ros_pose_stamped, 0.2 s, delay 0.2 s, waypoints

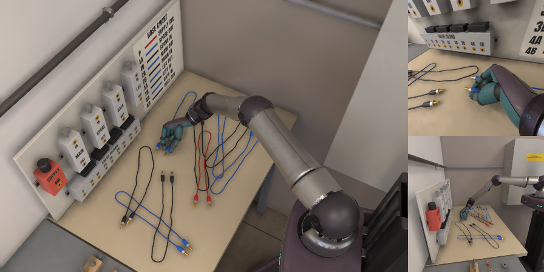R 611 -305 13, 7 71 -71, 99 -10 0, 2, tips 16 34 125, 16 60 126, 6 43 75, -10 40 66, -21 39 60. Base. Camera 245 507 1280, 16 -57 -80, -96 -27 0
pose: {position: {x: 0.6115, y: -0.3050, z: 0.0133}, orientation: {x: -0.685, y: -0.619, z: -0.284, w: 0.258}}
gripper: {position: 0.0023}
thumb: {thumb_x: 0.0165, thumb_y: 0.0341, thumb_z: 0.1249}
index: {index_x: 0.0159, index_y: 0.0597, index_z: 0.1256}
middle: {middle_x: 0.0061, middle_y: 0.0432, middle_z: 0.0746}
ring: {ring_x: -0.0099, ring_y: 0.0402, ring_z: 0.0659}
little: {little_x: -0.0213, little_y: 0.0394, little_z: 0.0598}
base: {forward: 0.0000, left: 0.0000, turn_left: 0.000}

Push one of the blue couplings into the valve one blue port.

pose: {position: {x: 0.6113, y: -0.3048, z: 0.0120}, orientation: {x: -0.685, y: -0.621, z: -0.282, w: 0.256}}
gripper: {position: 0.0001}
thumb: {thumb_x: 0.0165, thumb_y: 0.0471, thumb_z: 0.1209}
index: {index_x: 0.0179, index_y: 0.0477, index_z: 0.1216}
middle: {middle_x: 0.0062, middle_y: 0.0434, middle_z: 0.0683}
ring: {ring_x: -0.0098, ring_y: 0.0401, ring_z: 0.0599}
little: {little_x: -0.0208, little_y: 0.0396, little_z: 0.0548}
base: {forward: -0.0007, left: -0.0002, turn_left: 0.000}
